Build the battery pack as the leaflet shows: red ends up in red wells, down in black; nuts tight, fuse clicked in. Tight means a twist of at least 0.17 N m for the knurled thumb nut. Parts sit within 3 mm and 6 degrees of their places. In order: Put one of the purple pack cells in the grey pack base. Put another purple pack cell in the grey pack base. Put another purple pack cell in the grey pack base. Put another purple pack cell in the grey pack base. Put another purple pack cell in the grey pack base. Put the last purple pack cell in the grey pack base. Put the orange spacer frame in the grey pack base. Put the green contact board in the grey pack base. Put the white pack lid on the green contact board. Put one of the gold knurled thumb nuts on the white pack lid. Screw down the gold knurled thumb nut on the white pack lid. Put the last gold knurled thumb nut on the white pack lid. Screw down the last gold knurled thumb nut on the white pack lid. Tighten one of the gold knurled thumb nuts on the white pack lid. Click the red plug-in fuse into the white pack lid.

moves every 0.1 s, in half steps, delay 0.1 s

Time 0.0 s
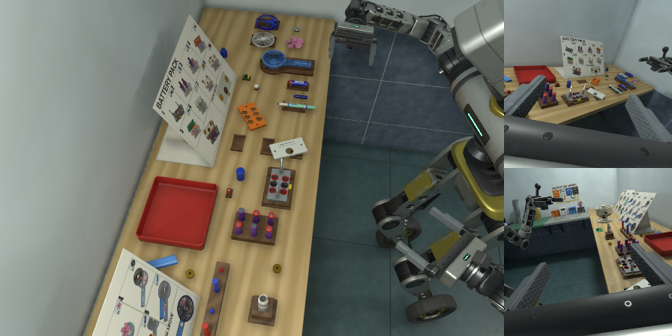C555 R571733509481507402402493519110e650752563 L587722366432507573573498568110e664777336

hold
R490500495504506499500 L492512496497496497500
R477502486508514498500 L483532493494490494500
R461504477513520494500 L472554486489482491500
R449506472517528493500 L463572483485476486460
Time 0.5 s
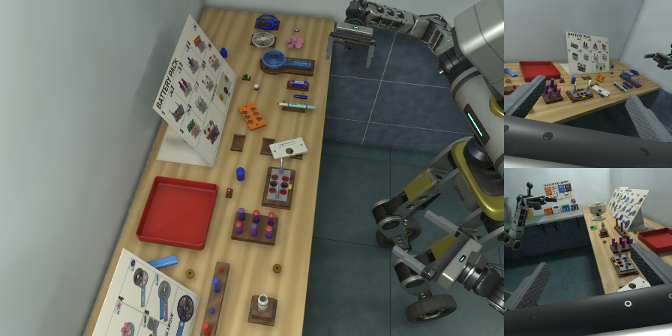C555 R567734507474511404403493525110e650751563 L584726364429511570570498572110e665777336

R446508469518532492500 L458580480486474482460
R447510471518532490500 L460582479486474482460
R445512474517532488500 L459582477486474482460
R447512473517534486500 L459582477487474479500
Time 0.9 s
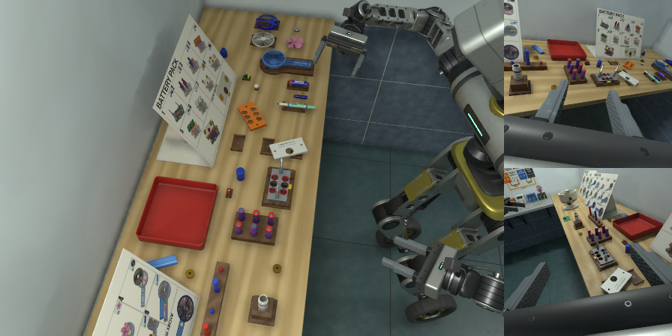C555 R556736501455526414411495545110e647745565 L575744360420528553555499584039e671778337

R450514474517534486500e466456511 L462576479488474481500e501504504
R452516475516532484500e456462508 L467568481490476482500
R455520479514532485500e451460503 L475554487493482485500
R460522479513532483500e451456503 L484538488494488489500
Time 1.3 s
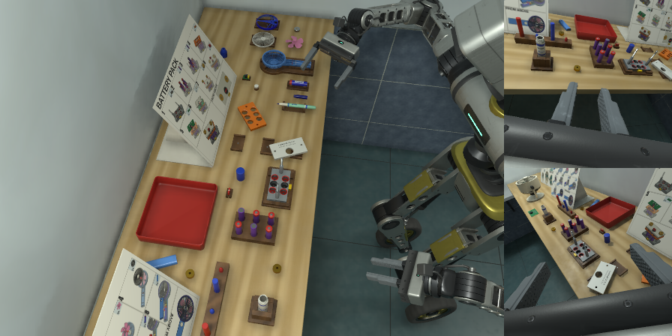C555 R545739495440541431424498565110e639736568 L567760356417543535539499592030e671779338

R466526486512532484500e454460500 L491520492496492495500
R472530490510530484500 L497508497
R482528495508524487500
R491524499505516490500
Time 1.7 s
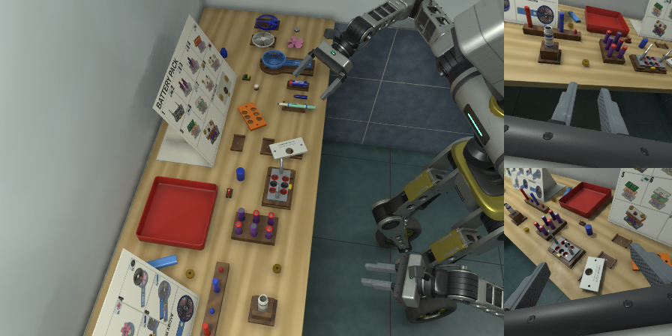C555 R538744492433553448438499579110e629726568 L566763355417546530534500594030e671779338

R498514501503510495500
hold
R500502500
hold
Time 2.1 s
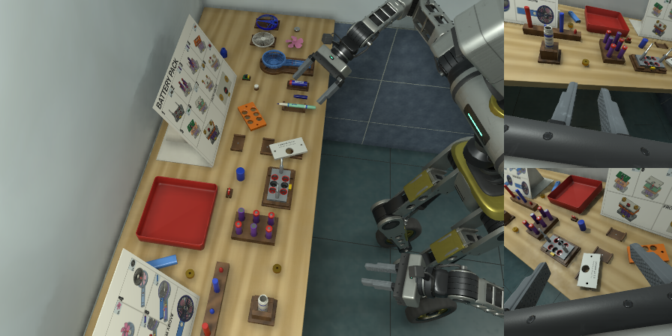C555 R537747492431557455445499583110e626724567 L566763355417546530534500594030e671779338

hold
B500500494
B500500481
R501500502 L499500503 B500500463
B500500448
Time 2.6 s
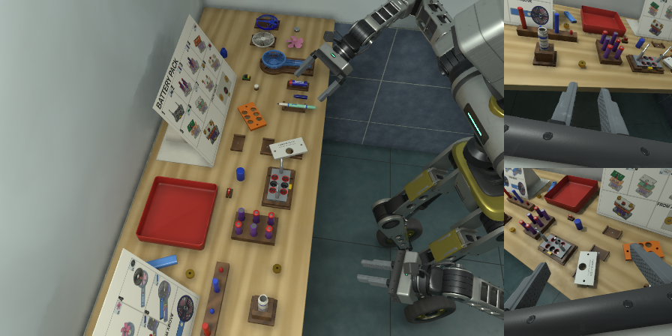C555 R539748495430557457447499585110e629724568 L564763357418546533537500593030e668779338

L499498503 B500500440
R501500502 B500500441
B500500447
B500500460
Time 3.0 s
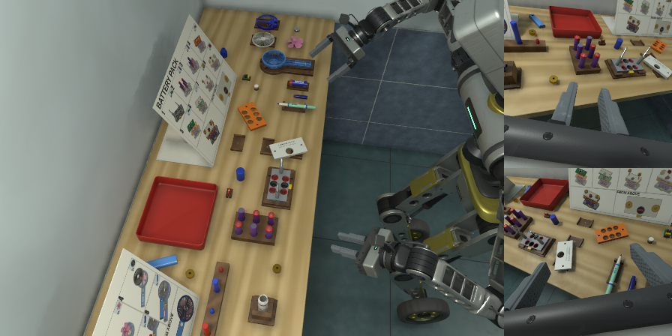C555 R551748518423557470464500593110e651724573 L549763378425546547554500584030e650779340

B500500478
R499498498 B504500491
R497498497 L501500497 B517500492
L499502498 B532500484
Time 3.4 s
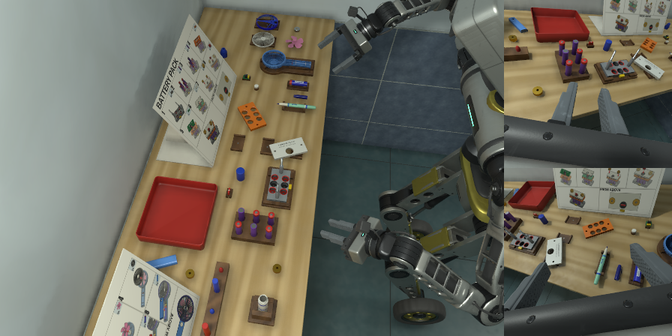C555 R556747525422557475470500595110e661724574 L545763386428546552559500581030e641779341

R494506500 B544499477
R499504503 L496502501 B548499474
B543499477
B529499484
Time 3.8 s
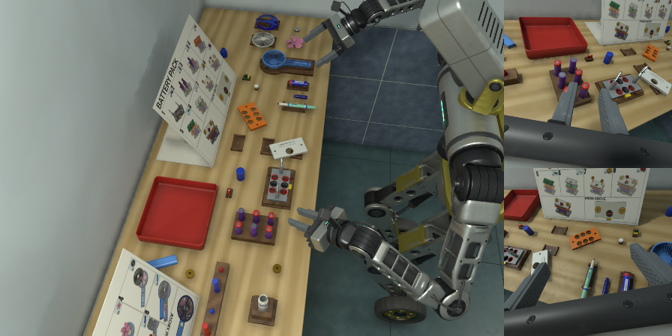C555 R542748535420557481476500597110e652724575 L522763396432546557564500577030e619779345

R501498497 B512500493
hold
hold
hold
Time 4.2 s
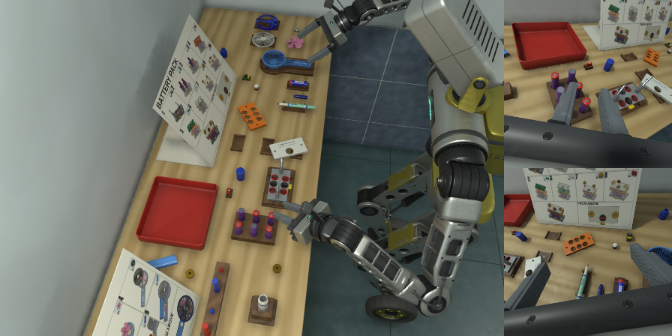C555 R538748538420557482478500598110e648724576 L516763399433546558566500575030e608779347

hold
hold
hold
L493514498497496497500
L484532497494490494500
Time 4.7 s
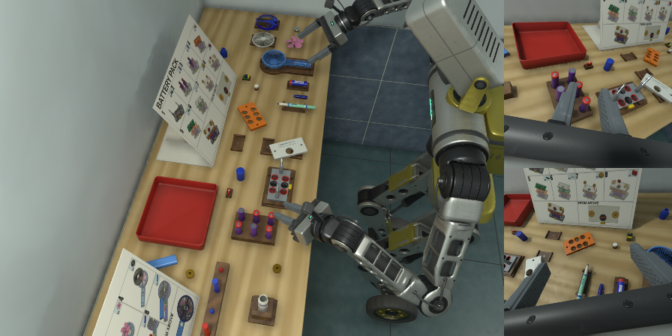C555 R539748537420557482478500598110e648724576 L516764399433547558565500576030e608779347

L475548495493484490500
L471556495489480487500
L473554494489482487500
L477544495492484488500
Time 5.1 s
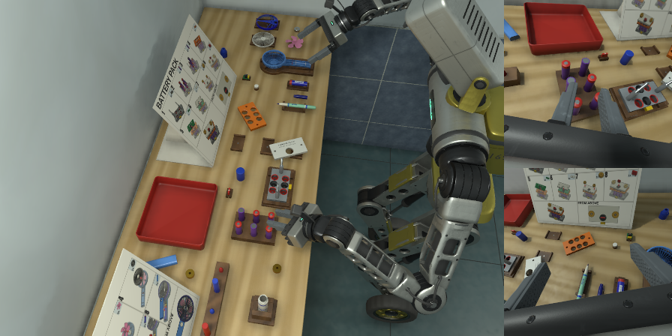C555 R538748537420557482478500598110e648724576 L511774398431556546556500583030e606780349

L484534497495488491500
L489522499496492495500
L496510499
hold
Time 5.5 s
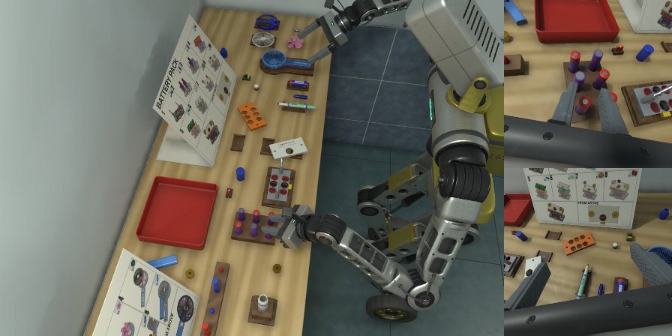C555 R538748537420557482478500598110e648724576 L507780398431561539549500587030e604781351

hold
L500500500
L500504500
L501518502
L501530504
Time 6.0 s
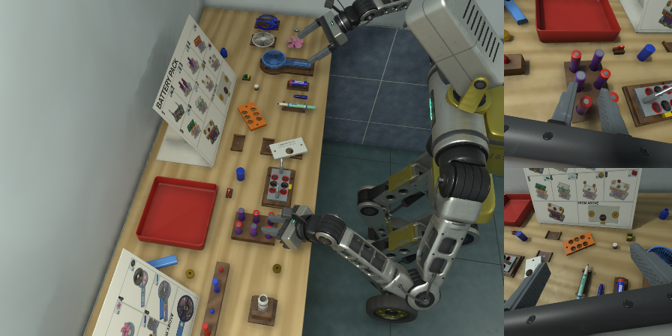C555 R538748537420557482478500598110e648724576 L507781398431561539549500587030e604781351

L501534502
L500528500
hold
L500504500
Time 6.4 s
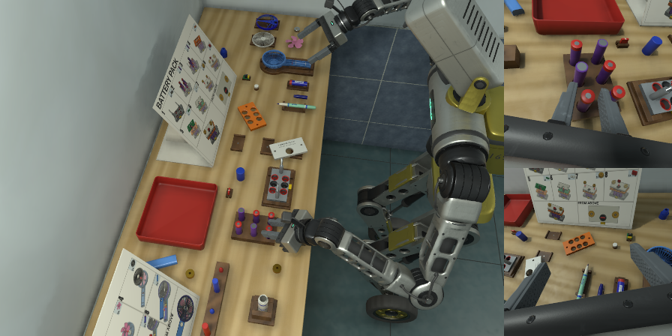C555 R538748537420557482478500598110e648724576 L507788398431561539549500587030e607783352

hold
hold
L500500500500500500479
hold
hold
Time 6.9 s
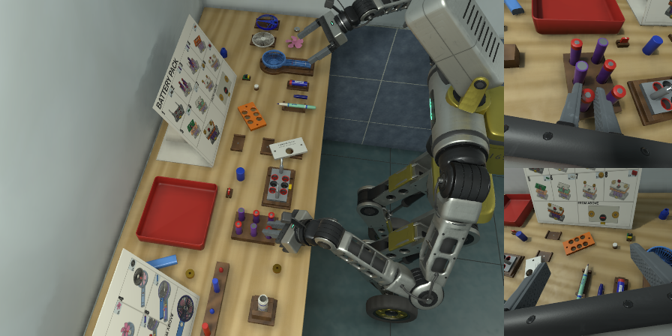C555 R538748537420557482478500598110e648724576 L507788398431561539549500587017e607783352

hold
L500488500
L501464502
L501436502500502500500
L501414502500506500500e452476488
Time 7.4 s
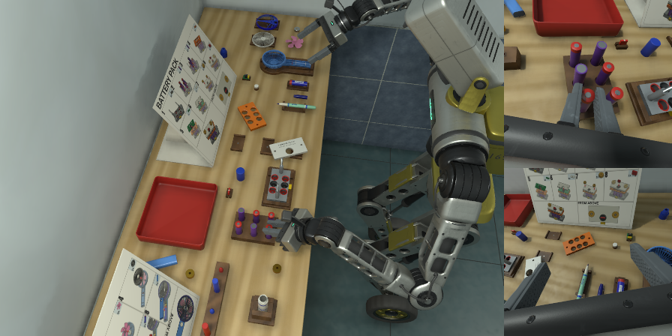C555 R538748537420557482478500598110e648724576 L507784398431561539549500587017e605782352

L502408518500512500500e441474494
L505418549500518500500
L508436577500522500500
L512456595502524499500
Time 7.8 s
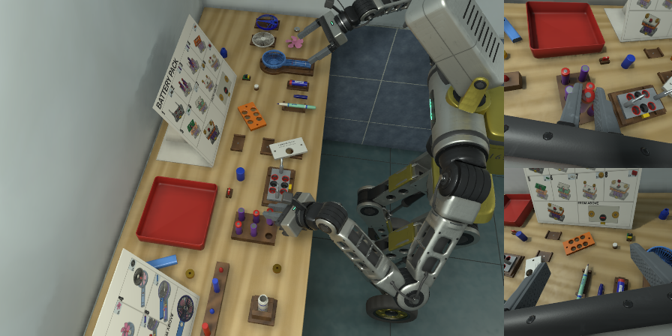C555 R538748537420557482478500598110e648724576 L508766403435561544556501583017e593777350

L512472603502524499500
L513480605500524500500e446498553
L513486605500526500500e452498560
L513494605500526500500e460498559
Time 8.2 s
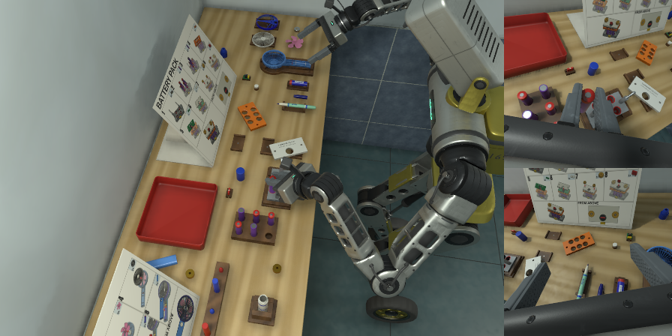C555 R538748537420557482478500598110e648724576 L510759425444562555570500571017e580775359

L512518595500524500500e478506549
L511552579502524499500
L508574552502520499500
L505582523501512502500
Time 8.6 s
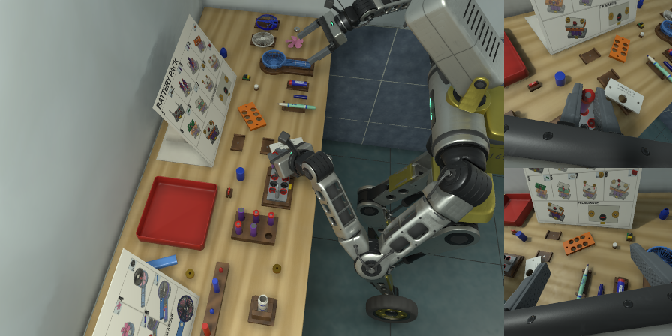C555 R538748538420557482478500598110e648724576 L513763445455562565582500557017e575776370

L504574505501506502500
L502554499500504500500
L500530500
L500512500
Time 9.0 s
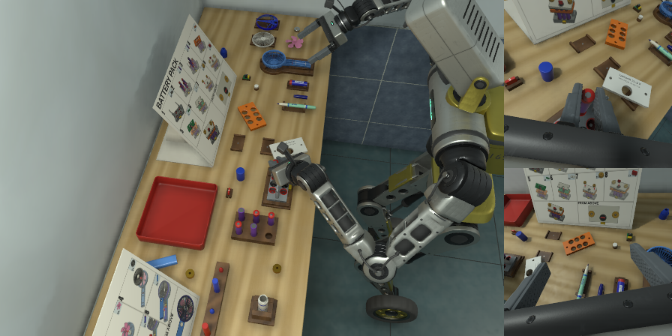C555 R538748537420557482478500598110e648724576 L514777448459561568586500551017e582781369

hold
hold
hold
L500508500501502502500
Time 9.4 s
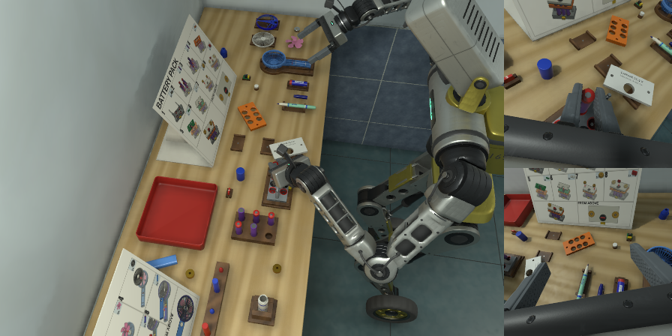C555 R538748537420557482478500598110e648724576 L514780449460562568586500551017e582781369

L500518500501502504500
L502522499
L500518500
L500516500
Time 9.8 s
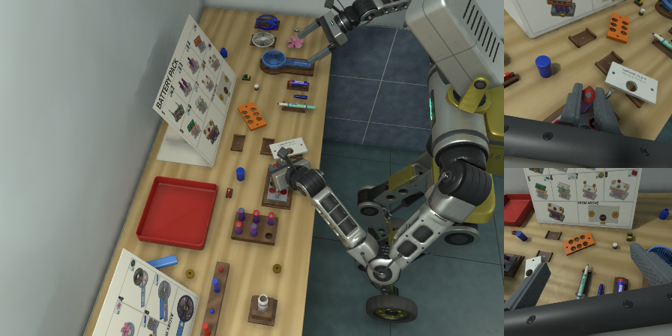C555 R538748537420557482478500598110e648724576 L514783449459561568586501550017e584782368

L500514500
L500508500
hold
hold
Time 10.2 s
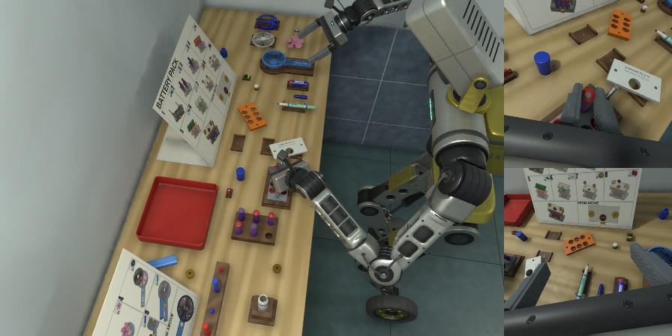C555 R538748537420557482478500598110e648724576 L514786449459561568586501550017e585783368

L500500500500500500515
L500500500500500500506
hold
hold
L500488500500498500500
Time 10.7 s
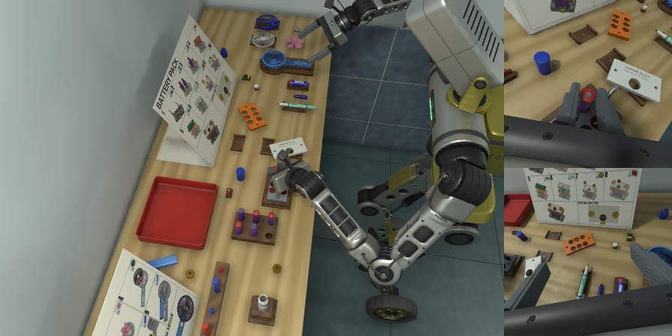C555 R538748537420557482478500598110e648724576 L514786449459561568586501550023e585783368

L500464500e486496509
L493448483500490500500
L479452454499478498500
L468464426499470498500
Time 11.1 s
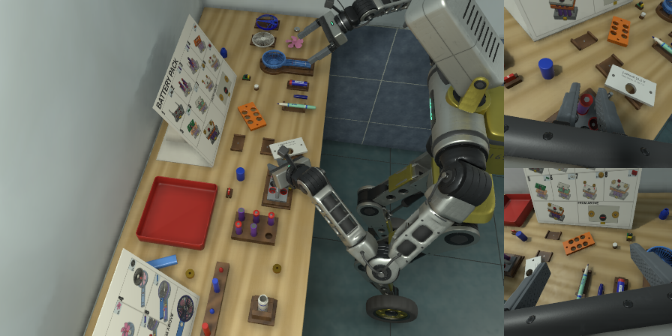C555 R538748538420557482478500598110e648724576 L513779447457561567585501553023e583782368

L462480409500468500500
L460494402500468500507
L459502400500468500500e522496470
L464512407499468498500e524502477
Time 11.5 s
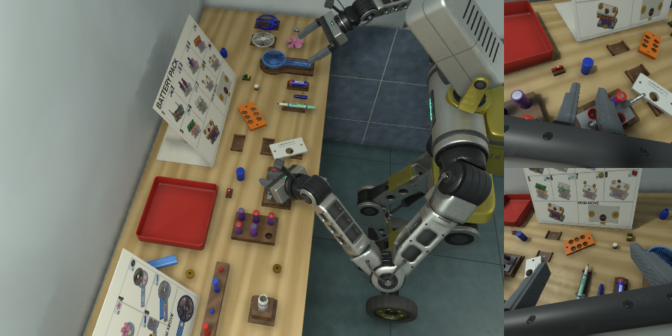C555 R538748537420557482478500598110e648724576 L505774429443561555570501571029e585779361

L469522422499470498500e524504484
L478526444500476500500e523508493
L488528470500482500500
L494522489500490500500
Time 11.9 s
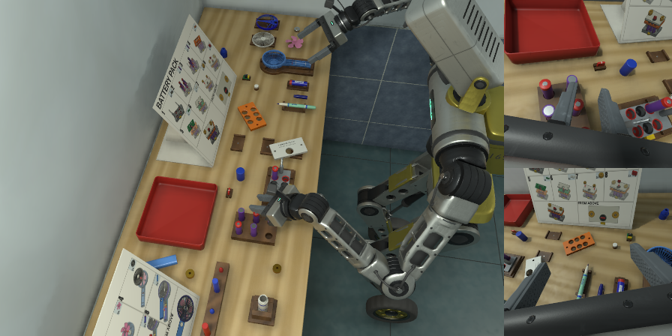C555 R538748537420557482478500598110e648724576 L499778412433562542553500585030e590780358

L499510496
hold
L500500500
hold
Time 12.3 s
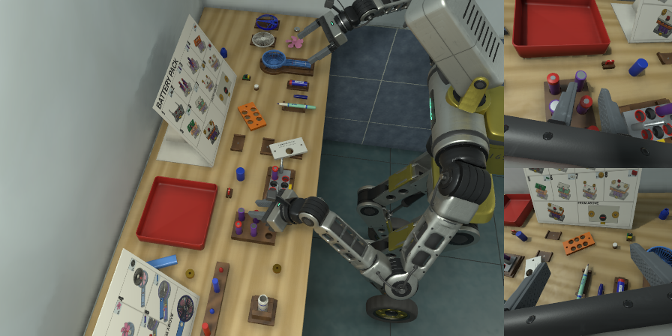C555 R538748537420557482478500598110e648724576 L498781410431561539549500587030e592781358

L501508502
L499524504498498501500
L500534506
L501530502500500500500
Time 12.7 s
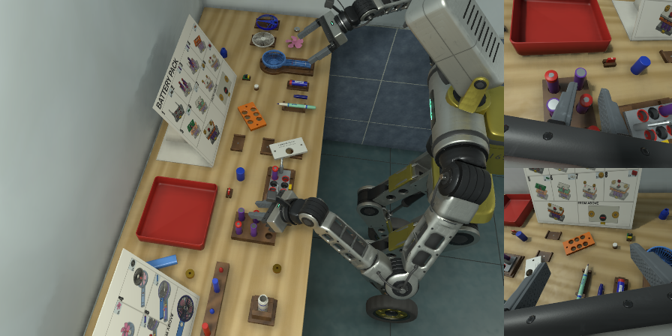C555 R538748537420557482478500598110e648724576 L498784411431562538549501587030e593782359

L502522499
hold
hold
hold
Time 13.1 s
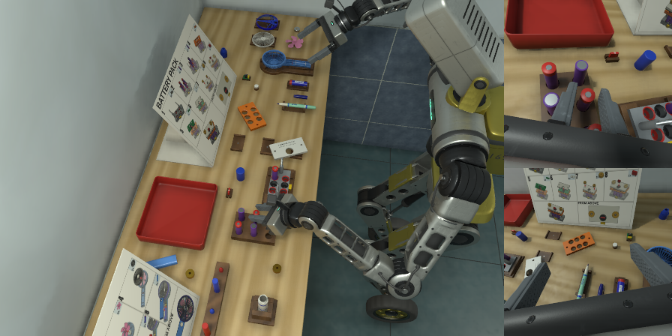C555 R538748537420557482478500598110e648724576 L498788411431562538549501587030e595783359

L500500500500500500479
hold
hold
hold
L498486501
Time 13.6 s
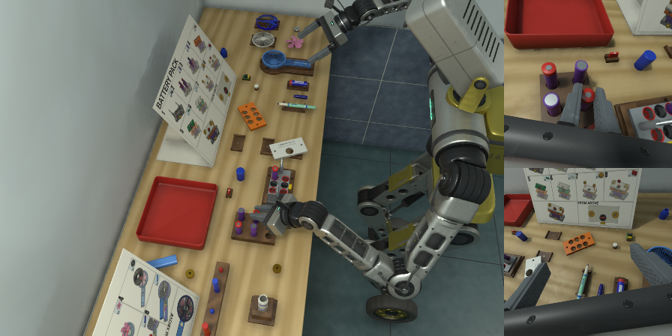C555 R538748537420557482478500598110e648724576 L498788411431562538549501587017e595783359

L498460501
L501432502500502500500
L503410503500504500500
L512404519500510500500
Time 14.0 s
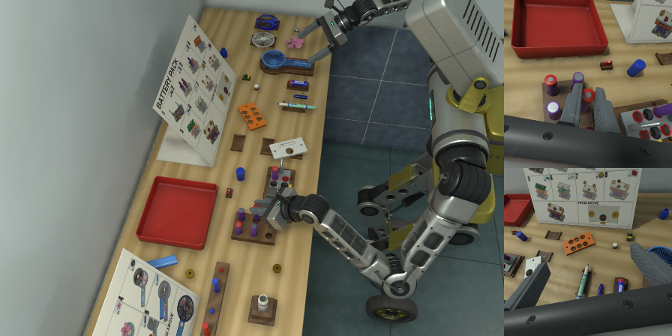C555 R538748537420557482478500598110e648724576 L498778411432562539550501587017e591781358

L530416547500514500500
L544438572500518500500
L553458586500520500500e468500538
L557474591500520500500
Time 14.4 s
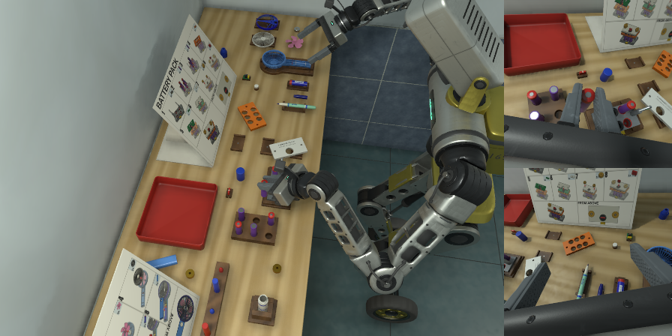C555 R538748537420557482478500598110e648724576 L504762420435562545558501582017e581776360

L560484594500520500500
L557508587502520499500
L549544574502520499500
L536570553500516500500
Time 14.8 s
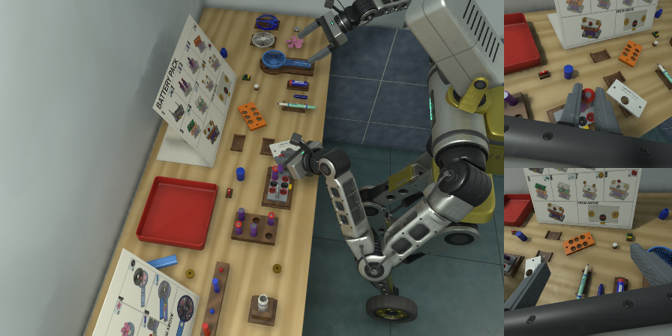C555 R538748538420557482478500598110e648724576 L518761442444562555570501571017e577777369

L519584527500512500500
L507576508
L502556499500504500500e539518492
L500532500e522510497
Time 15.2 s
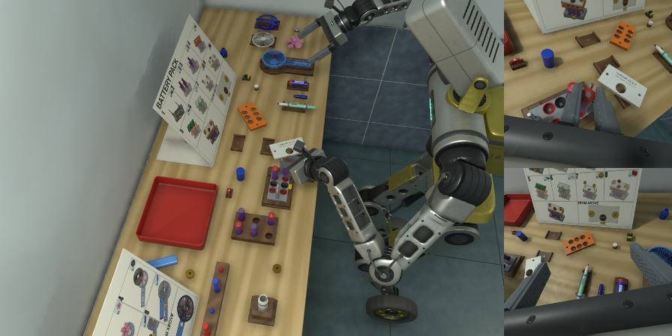C555 R538748537420557482478500598110e648724576 L522777447448562559575501566017e586783368

L500514500
hold
hold
hold
L499508498502500499500
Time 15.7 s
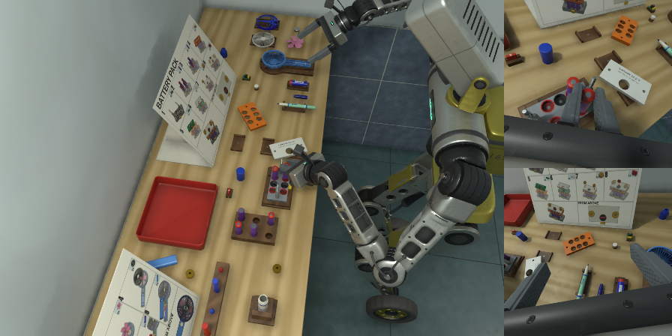C555 R538748537420557482478500598110e648724576 L522780447448562559576501565017e589785368

L499520498
L501522497
L502518499
L500514500
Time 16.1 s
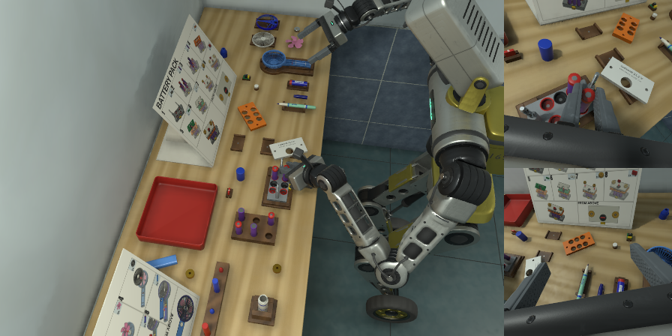C555 R538748537420557482478500598110e648724576 L522783447449561560576500565017e591785367

L500514500
L500510500
hold
hold
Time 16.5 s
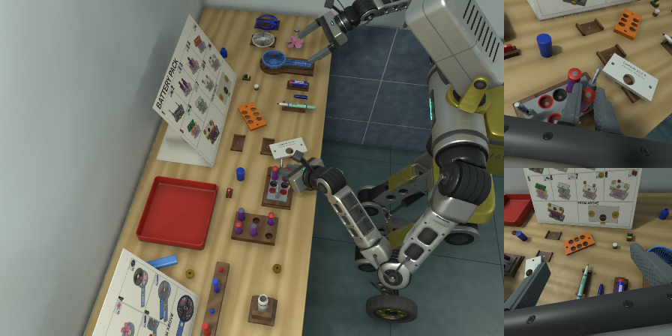C555 R538748537420557482478500598110e648724576 L522786447449561560576500565017e593786366

hold
L500500500500500500514
L500500500500500500505
L500496500
L500474500500498500500
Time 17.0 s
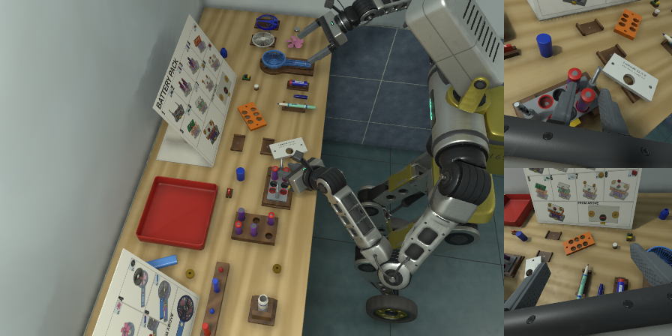C555 R538748537420557482478500598110e648724576 L522786447449561560576500565022e593786366

L494452496500496500500
L473450469500492500500
L451460440500486500500
L437474422500484500500
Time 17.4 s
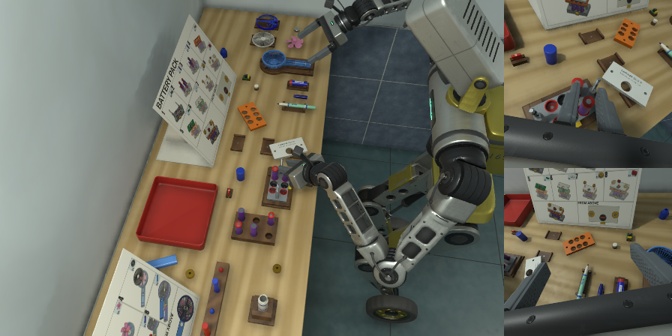C555 R539748538420557482478500598110e648724576 L519778444447561558574500568022e588784366

L433486416500484500508
L430494413500484500500
L429498411500484500500e497486478
L429500411501482502500
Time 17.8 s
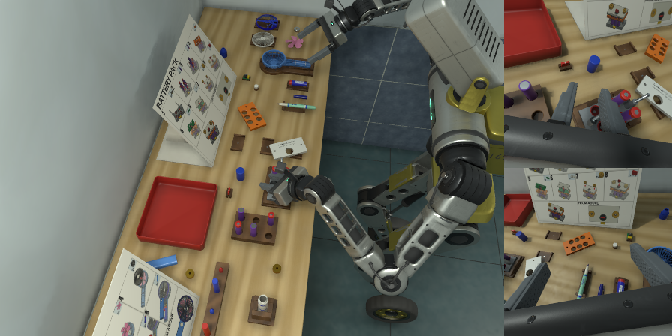C555 R538748537420557482478500598110e648724576 L505774426440561551565500576030e586779359

L433506415500482500500
L438514419500484500500
L446522431498484501500
L464528455498486501500
